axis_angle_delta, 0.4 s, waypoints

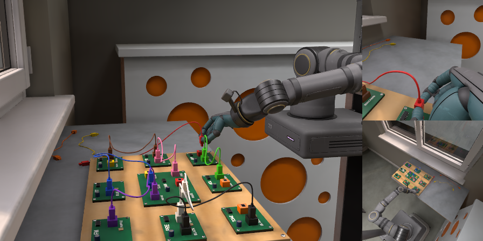R 452 190 859, 68 -1 -73, 0 -100 1, 3, tips 15 28 90, 15 49 92, 5 38 53. Base. Camera 660 1149 1133, -16 -96 -22, -99 16 -1

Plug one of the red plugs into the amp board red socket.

position: 0.0 0.0 -0.6; rotation: 0.85 -0.48 0.23 0.3; gripper: 0.0; thumb: 0.1 0.6 -0.3; index: 0.1 -0.6 -0.3; middle: 0.0 -0.1 0.0
